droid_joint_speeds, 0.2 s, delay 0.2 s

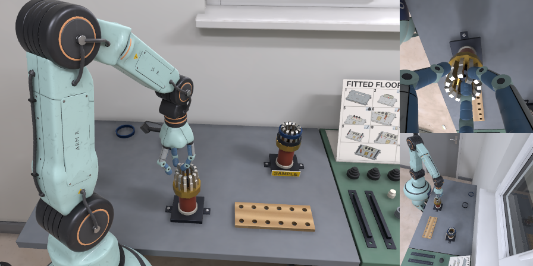R joints 33 3 130 2 45 6, 271 -181 1051, -5 0 -100, 77 -64 -4, 25, tips 0 -34 146, 12 4 148, -13 7 150. Torso joints 314. Base. Camera -472 -295 1755, 78 5 -62, 6 -100 -1

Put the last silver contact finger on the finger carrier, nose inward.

[0.00, 0.04, 0.03, 0.00, -0.07, 0.00, 0.93, 0.000, 0.000, 0.000, 0.000, 0.000, 0.000, 0.000, 0.000, 0.000, 0.000, 0.000, 0.000, 0.00]
